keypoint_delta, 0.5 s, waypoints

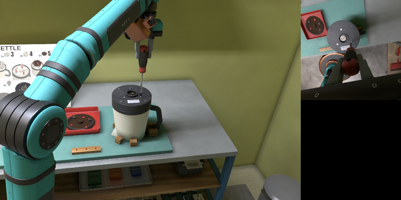R 4 418 937, 0 100 0, 97 0 23, 31. Base. Camera 811, 4 54 84, 100 -7 0

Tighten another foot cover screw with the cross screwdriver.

R501496500535500473463500528 B500500500
